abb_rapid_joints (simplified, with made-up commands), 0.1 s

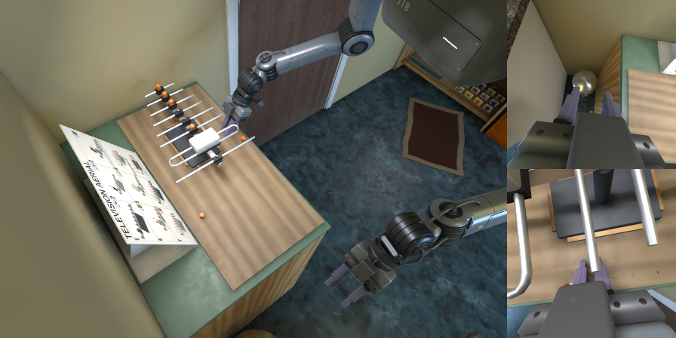R joints -16 5 21 84 -31 -38 -2, 382 -350 33, 49 11 -86, 22 -98 0, 15. L joints -34 18 -2 123 4 -51 23, 371 317 207, 63 11 -77, 17 -99 0, 44. Torso joints 653. Base. Camera 642 371 967, -25 -48 -84, -91 42 4
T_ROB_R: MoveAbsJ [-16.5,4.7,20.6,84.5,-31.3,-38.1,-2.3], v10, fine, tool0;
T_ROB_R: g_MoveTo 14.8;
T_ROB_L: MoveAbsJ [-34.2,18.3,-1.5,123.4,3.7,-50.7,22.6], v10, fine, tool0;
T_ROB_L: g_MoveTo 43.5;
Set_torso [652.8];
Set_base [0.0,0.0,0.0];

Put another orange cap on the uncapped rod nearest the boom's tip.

T_ROB_R: MoveAbsJ [-17.2,4.6,21.0,86.3,-32.2,-39.0,-1.5], v80, fine, tool0;
T_ROB_R: g_MoveTo 0.0;
Set_base [0.0,-0.1,0.0];
